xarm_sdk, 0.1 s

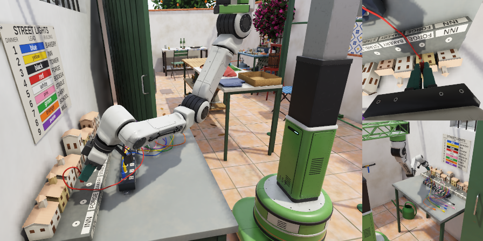R 912 291 137, 59 -6 -81, 3 100 -5, 11. Base. Camera 681 929 562, -12 -92 -38, -99 15 -3
arm.set_servo_cartesian([912.3, 291.2, 137.3, -176.1, 35.9, -179.2])
arm.set_gripper_position(98)
base.move(0.0, 0.0, 0.0)

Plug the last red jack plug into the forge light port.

arm.set_servo_cartesian([922.1, 291.6, 103.6, -179.6, 35.9, -185.8])
arm.set_gripper_position(0)
base.move(0.2, 0.2, 0.0)
